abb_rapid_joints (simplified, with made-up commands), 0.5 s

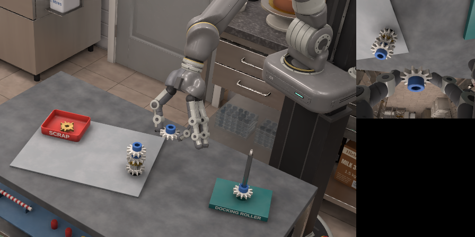R joints 5 18 4 116 21 26 -144, 651 35 193, 44 18 -88, -38 92 0, 46, tips 0 -36 175, 30 98 175, 0 34 178, -30 102 174. Torso joints 840. Camera 1533 1015 1154, -56 -60 -57, -78 62 10
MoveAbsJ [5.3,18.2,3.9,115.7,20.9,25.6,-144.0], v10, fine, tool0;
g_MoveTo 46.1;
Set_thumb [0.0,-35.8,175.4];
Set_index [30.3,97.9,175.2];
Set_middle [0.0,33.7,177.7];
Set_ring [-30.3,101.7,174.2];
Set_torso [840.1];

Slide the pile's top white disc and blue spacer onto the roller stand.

MoveAbsJ [-10.2,6.2,0.8,123.0,6.4,27.5,-119.4], v300, fine, tool0;
g_MoveTo 31.2;
Set_thumb [0.0,-20.8,171.7];
Set_index [30.3,95.2,175.8];
Set_middle [0.0,11.4,171.6];
Set_ring [-30.3,108.1,169.6];
